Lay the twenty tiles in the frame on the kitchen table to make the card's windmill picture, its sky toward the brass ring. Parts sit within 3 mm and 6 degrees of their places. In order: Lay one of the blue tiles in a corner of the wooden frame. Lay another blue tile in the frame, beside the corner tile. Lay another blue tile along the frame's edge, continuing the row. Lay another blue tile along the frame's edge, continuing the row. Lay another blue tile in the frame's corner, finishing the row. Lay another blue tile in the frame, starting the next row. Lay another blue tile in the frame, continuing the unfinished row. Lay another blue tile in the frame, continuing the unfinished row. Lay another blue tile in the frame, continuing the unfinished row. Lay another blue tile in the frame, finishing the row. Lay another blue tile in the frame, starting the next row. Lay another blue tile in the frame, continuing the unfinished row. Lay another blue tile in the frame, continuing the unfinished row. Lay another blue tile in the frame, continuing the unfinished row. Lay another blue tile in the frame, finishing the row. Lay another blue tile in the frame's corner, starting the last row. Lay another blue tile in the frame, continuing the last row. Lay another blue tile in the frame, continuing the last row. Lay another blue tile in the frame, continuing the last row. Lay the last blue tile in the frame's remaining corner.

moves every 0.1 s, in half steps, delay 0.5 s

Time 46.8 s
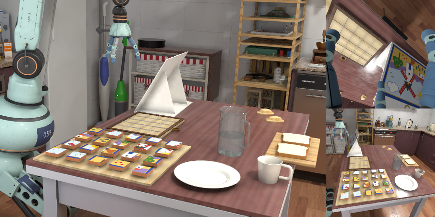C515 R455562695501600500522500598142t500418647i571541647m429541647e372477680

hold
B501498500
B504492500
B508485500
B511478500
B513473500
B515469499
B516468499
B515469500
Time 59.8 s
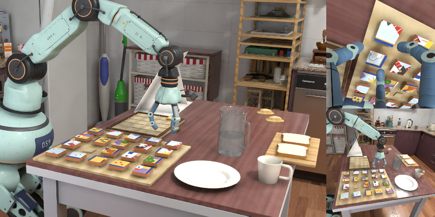C515 R508609600500600501452501412066t500458647i535520647m465520646e435509630

R499512491500498500500
R501504498
hold
hold
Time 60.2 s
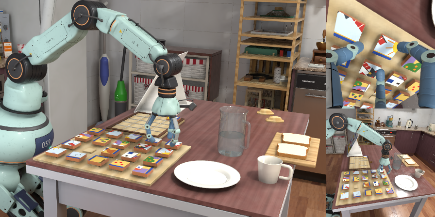C515 R507614581500600500461500408066t500458647i535520647m465520646e437516620

hold
R503510499500498500500
R504520500500494500500
R504524500
R503520499t500501500i499500500
R500516500t500505499i495497499m505497499
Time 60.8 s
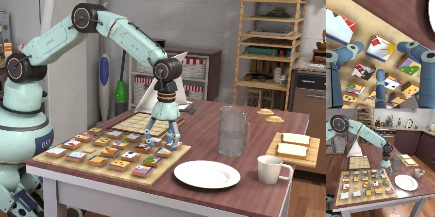C515 R506616579500600500463500407066t500458647i535520647m465520646e437518618

R498512499t500505500i496497500m504498500
Rt500506500i496498500m504498500
R500502500t500504499i495497499m505498499
Rt500505498i492496498m507496498
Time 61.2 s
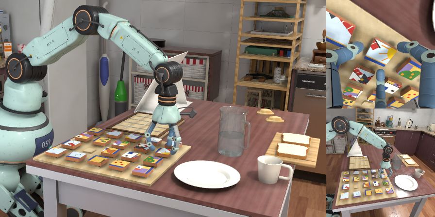C515 R507620579500600500465500406066t500458647i535520647m465520646e439520618

Ri493496498
Rt500504499i492496498m508496498
Rm508497499
hold
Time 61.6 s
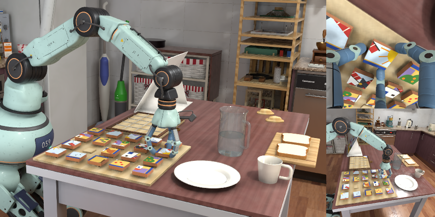C515 R507622579500600500465500406057t500464647i532518647m468518646e439521617

R500496500
R500488500
R499478502m508497498
R501468509500494500500
R502464520500486500500
R502464542500472500500
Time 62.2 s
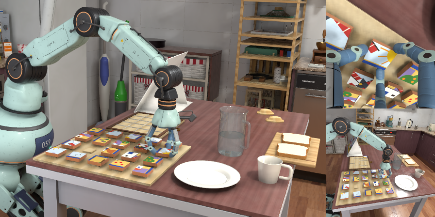C515 R507622579500600500465500406052t500467645i530516646m469517646e439521617

R502468562500458500500
R504472578500442500500
R504478584500430500500
R505484587500420500500
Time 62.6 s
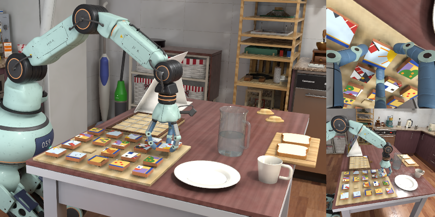C515 R507617580500600500468500405052t500467645i530516646m469517646e438519618

R505488587502414501500
R504492588502412501500
R503494590501410498500
R502496588500410496500
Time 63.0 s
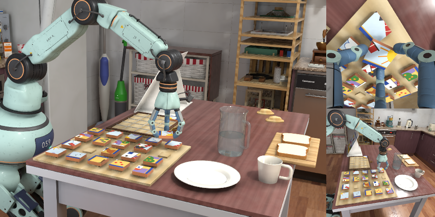C515 R508610595501600500505500400052t500467645i530516646m469517646e436512625

R502498588500410496500
R504500588500412496500
R504502588500412494500
R504504588499410493500
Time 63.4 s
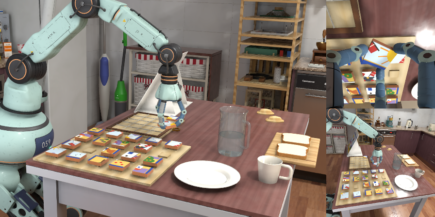C515 R509608615501600500565499424052t500467645i530516646m469517646e434506635

R502504588497410492500
R504508588495410491500i492498499m509498498
R503512586495412491500
R502516579494418493500
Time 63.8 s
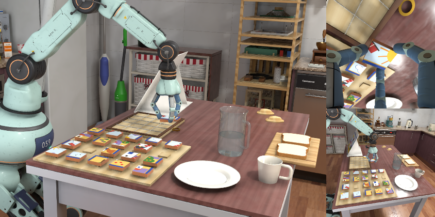C515 R509608634505600500598495483052t500467645i530516646m469517646e432502642

R502516568492426492500t500503500i491497498m508497498
R503520555494438493500
R503520540496452494500
R501518524498468495500
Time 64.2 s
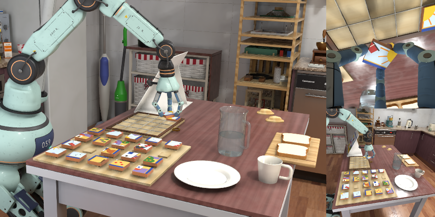C515 R510609654510599502586490550052t500467645i530517646m470517646e431500650

R500514511499482497500
R500508504
R500504500500498500500
R500500500i491498497
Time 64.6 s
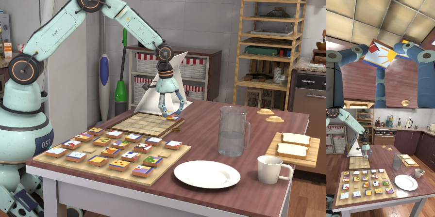C515 R511614668514599503548491587052t500467646i530517647m470517646e432501655

hold
hold
hold
R497502503499504497500
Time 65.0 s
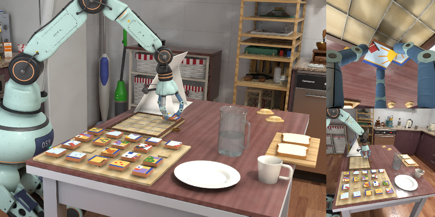C515 R511616671515599504537491592052t500467646i530517647m470517646e433502657

R494506508500508496500m509497498
R495508507500506496500i492498498
R499510502
R500514500500502500500
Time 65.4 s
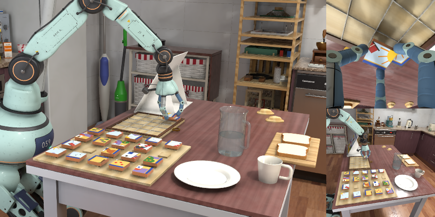C515 R511616671515599504537491593052t500467646i530517646m469517646e433502657

R501516498
R501514498
R500510500
R498506499
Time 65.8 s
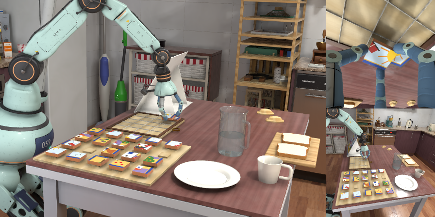C515 R510617672518598503540490591052t500467646i530517646m469517646e432502657

Ri494498499m507498498
R498500499t500501500i498499500m502499500
R500500500500502500500t500499500i501501500m499501500
R500500500500504500500t500497500i503502500m497501500
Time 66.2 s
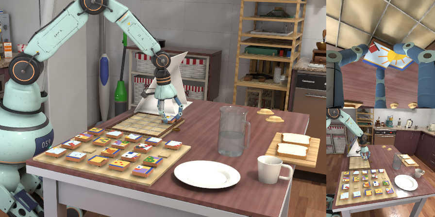C515 R510621672518598503541490591052t500467646i530517646m469517646e434503658

R500500500500504500500t500495500i504503500m496502500
Rt500494500i504503500m496503500
Rt500495500m498502500
Ri501501500
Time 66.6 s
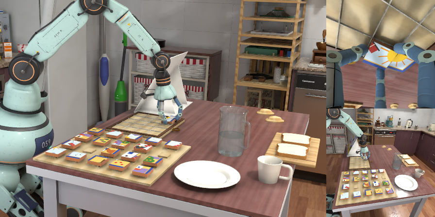C515 R510621672518598502541490591053t500467646i531517647m469517647e434503658

hold
R500498500
R500488500
R502476496
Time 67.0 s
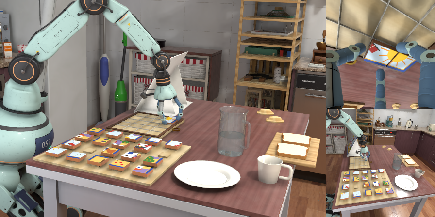C515 R510621672518598502543490590064t500461646i535520646m465520647e434503658

R502462479499494502500
R503454458498484506500
R504456424494472508500
R508464393493460510500
R510478378493450512500
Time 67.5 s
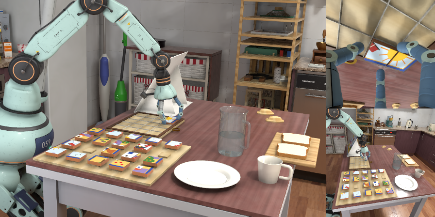C515 R510620672518598502543490590066t500459646i535520646m465520647e433503658

R511488372493446512500
R509496369495444513500
R508502373495446511500
R508510373497444507500
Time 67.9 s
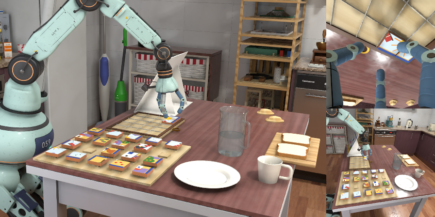C515 R511611662514599502532494594066t500459646i535520646m465520647e430500653

R509516376496444505500
R507524390497448501500
R504528413498454499500
R504530445498466499500
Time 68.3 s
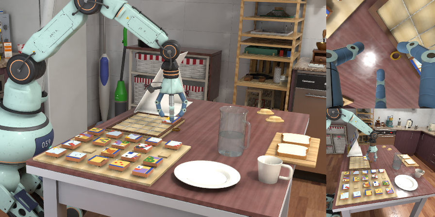C515 R513608634504600501493499600066t500459646i535520646m465520647e434504643

R503526473498480499500
R502516490
R499506497500498500500
hold
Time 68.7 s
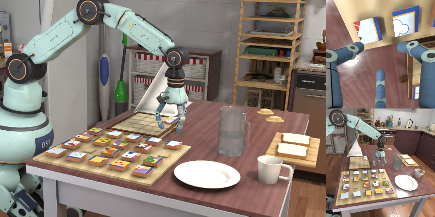C515 R514611607500600501454499589066t500459646i535520646m465520647e439513631

hold
R499508502498498499500
R497518503
R497522501
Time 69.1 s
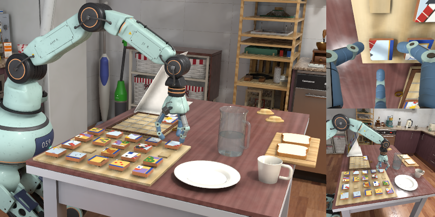C515 R515616599500600500439500579066t500459646i535520646m465520647e441518627

R500522500
R500518500t500503500i495497499m505497499
R500510500t500504500i496498500m504498500
R500504500t500511500i491495500m509495500
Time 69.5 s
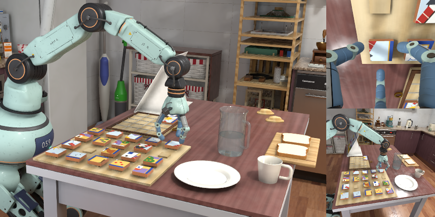C515 R515617599500600500438500578066t500459646i535520646m465520647e441518627

Rt500503500i497498500m503498500
Rt500505499i493496498m507496498
Ri493495497m505497498
Rt500507498i492494497m507496498
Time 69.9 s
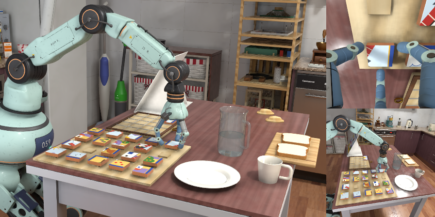C515 R514622599500600500438500578064t500460646i534520646m466520646e442519627

R500498500i492494498
R500488500m506497499
R500478500
R498472504500506500500
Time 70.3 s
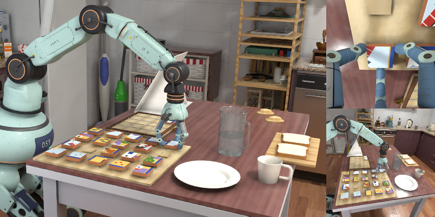C515 R514622599500600500438501578054t500464647i530518646m471516646e442520627

R498470510500514500500
R498470521500528500500
R497470533502542501500
R494472545502558501500i493493498
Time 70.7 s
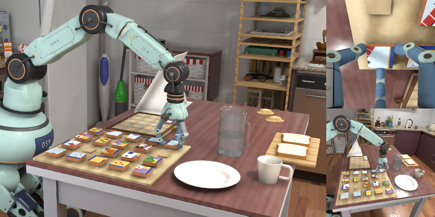C515 R514621599500600500438500578052t500465646i530518646m472516646e442519627

R492476555500570500500
R491482562500582500500
R491486563500588500500
R490490565502592501500
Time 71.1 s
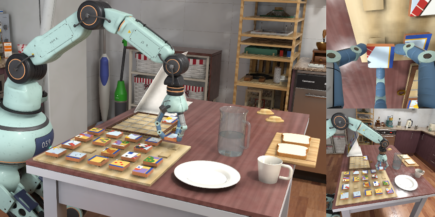C515 R514615601500600499448501585052t500465646i530518646m472516646e440515629

R490492565503592499500
R492496566503592499500
R489498567503590497500
R489500567504592495500
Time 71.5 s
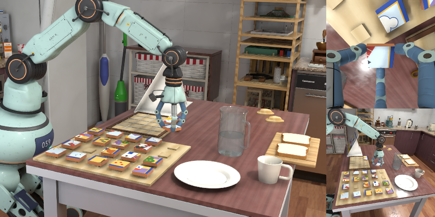C515 R512610613501600500497500600052t500465646i530517646m472516646e437509634

R490502565505592493500
R490506565507592494500
R490508565509592495500
R490510559510590496500
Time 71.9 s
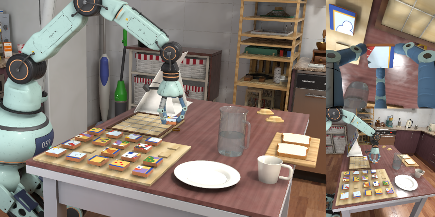C515 R510608628502600500562499579052t500465646i530517646m472516646e434504641

R491512553510590496500
R492516544510584496500
R495518537510576496500
R495518528510562496500
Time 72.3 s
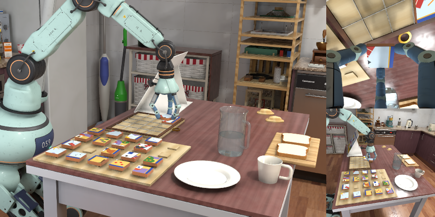C515 R508609643507600501598493520052t500465646i530517646m472516646e430500646

R497518518508548497500
R498514510505534498500
R500510504505520498500
R500506500503508499500i492492498m505498499
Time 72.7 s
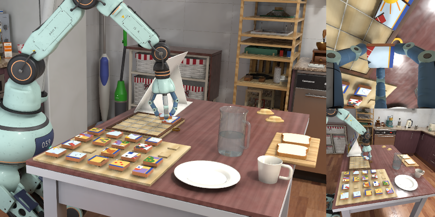C515 R506612654512599502588491454052t500465646i530517646m472516646e428499650

hold
hold
hold
R502506501501500498500
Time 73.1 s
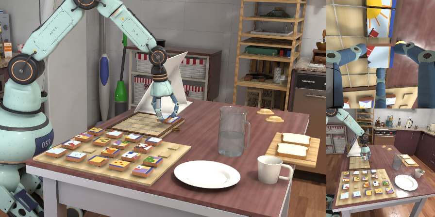C515 R506615659515599503564493423052t500465646i530517646m472516646e429499652

R504512502502502496500
R502516501
R500516500
R500512500
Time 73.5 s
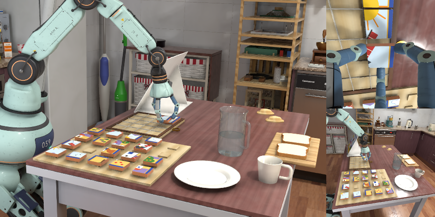C515 R506616659515599504561493421052t500465646i530517647m472516646e429499652

R500510500
R498506499
R498504499t500505499i494495498m503498499
R501502498500502500500t500502500i498498500m501499500
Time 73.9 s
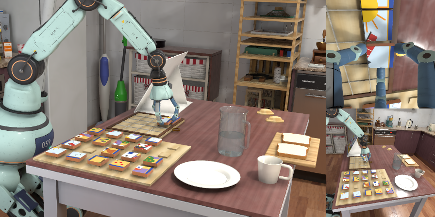C515 R506619659517598504560493420052t500465646i530517647m472516646e430500652

R501502498500504500500t500499500i501500500m499501500
R501500498t500497500i503502500m497502500
R501498498500502500500t500495500i504502500m495503500
Rt500494500i505503500m493504500
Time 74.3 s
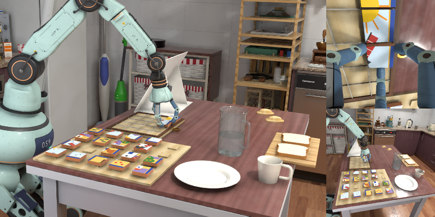C515 R506621659517598504560493420052t500465646i530517647m472516646e431501652

Rt500498500i503502500
Rm497501500
Ri500500499
hold
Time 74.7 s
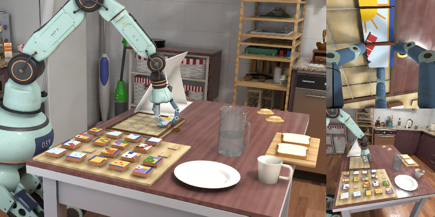C515 R506621659517598504559493419057t500462647i533518647m471518647e431501652

R500490500
R500478500499502502500
R500476500501510507500
R502482501505518515500
R504484502505528524500
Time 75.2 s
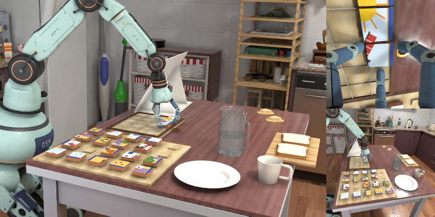C515 R506621659517598504558493419066t500459647i536520647m465520647e431501652

R504486502506538531500
R504488502505542535500
R504492502500540535500
R503496503499532528500
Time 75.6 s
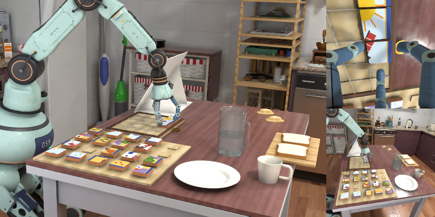C515 R506617659515599504556494417066t500459647i536520646m465520647e430500652

R501500503500522522500
R500508500500512511500
R500520500
R500522500500500500500
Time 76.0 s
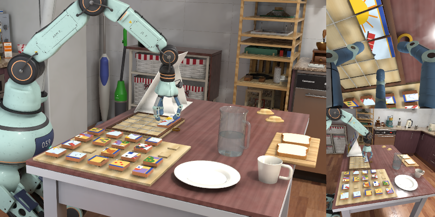C515 R506614659495600506532508405066t500459647i536520646m465520647e436506652

R500516500
R496508500
R492502503
R490500504
